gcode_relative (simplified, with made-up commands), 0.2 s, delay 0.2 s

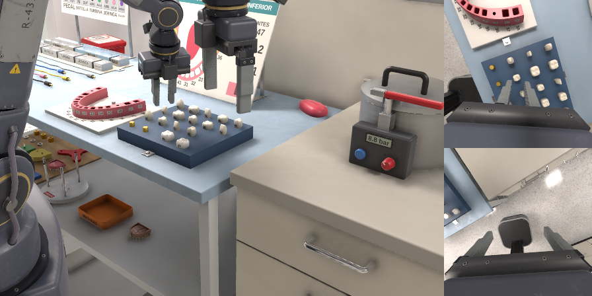R 443 -139 253, 0 1 -100, -12 -99 -1, 110. L 532 278 103, 4 24 -97, 99 -13 1, 26. Base. Camera 34 -781 511, 48 77 -42, 85 -53 -1

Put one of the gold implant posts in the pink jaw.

T2 G91 G1 X-16.1 Y-1.4 Z-22.0 A-4.1 B-0.7 C9.3 S26.0
